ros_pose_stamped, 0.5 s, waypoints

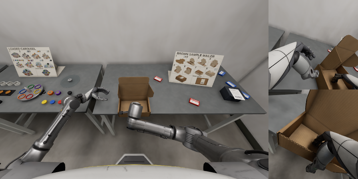R 472 6 24, -10 0 -100, 99 -6 -10, 83, tips 11 2 134, 25 100 136, 7 101 136, -11 101 131. L 554 209 146, 2 -87 -50, -100 -3 0, 48, tips 13 -19 134, 25 -83 135, 7 -83 135, -11 -84 131. Base. Head 0 50. Camera 128 2 723, 64 0 -77, 0 -100 0
right_pose: {position: {x: 0.4723, y: 0.0056, z: 0.0240}, orientation: {x: -0.727, y: -0.685, z: 0.035, w: 0.033}}
right_gripper: {position: 0.0827}
right_thumb: {thumb_x: 0.0106, thumb_y: 0.0015, thumb_z: 0.1339}
right_index: {index_x: 0.0249, index_y: 0.1003, index_z: 0.1355}
right_middle: {middle_x: 0.0069, middle_y: 0.1006, middle_z: 0.1359}
right_ring: {ring_x: -0.0114, ring_y: 0.1005, ring_z: 0.1314}
left_pose: {position: {x: 0.5542, y: 0.2094, z: 0.1460}, orientation: {x: 0.620, y: -0.604, z: 0.359, w: 0.349}}
left_gripper: {position: 0.0482}
left_thumb: {thumb_x: 0.0134, thumb_y: -0.0187, thumb_z: 0.1336}
left_index: {index_x: 0.0245, index_y: -0.0829, index_z: 0.1352}
left_middle: {middle_x: 0.0066, middle_y: -0.0832, middle_z: 0.1349}
left_ring: {ring_x: -0.0112, ring_y: -0.0838, ring_z: 0.1312}
base: {forward: 0.0000, left: 0.0000, turn_left: 0.000}
head: {pan: 0.000, tilt: 0.872}

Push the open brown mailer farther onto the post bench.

right_pose: {position: {x: 0.5070, y: 0.0070, z: 0.0191}, orientation: {x: -0.723, y: -0.687, z: 0.047, w: 0.050}}
right_gripper: {position: 0.0857}
right_thumb: {thumb_x: 0.0110, thumb_y: 0.0016, thumb_z: 0.1340}
right_index: {index_x: 0.0250, index_y: 0.1005, index_z: 0.1362}
right_middle: {middle_x: 0.0053, middle_y: 0.1075, middle_z: 0.1373}
right_ring: {ring_x: -0.0114, ring_y: 0.1002, ring_z: 0.1314}
left_pose: {position: {x: 0.5550, y: 0.2091, z: 0.1454}, orientation: {x: 0.620, y: -0.604, z: 0.359, w: 0.349}}
left_gripper: {position: 0.0486}
left_thumb: {thumb_x: 0.0136, thumb_y: -0.0183, thumb_z: 0.1337}
left_index: {index_x: 0.0245, index_y: -0.0831, index_z: 0.1352}
left_middle: {middle_x: 0.0066, middle_y: -0.0834, middle_z: 0.1350}
left_ring: {ring_x: -0.0113, ring_y: -0.0831, ring_z: 0.1312}
base: {forward: 0.0000, left: 0.0001, turn_left: 0.000}
